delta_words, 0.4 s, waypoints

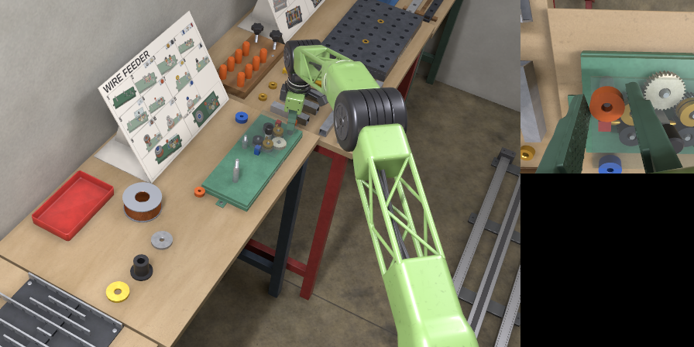R 211 1292 1434, 0 100 0, -21 0 -98, 36. Base. Camera 1352, 7 72 69, 100 -9 0

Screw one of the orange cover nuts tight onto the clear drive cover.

R right 0 ccw 38 B500500500
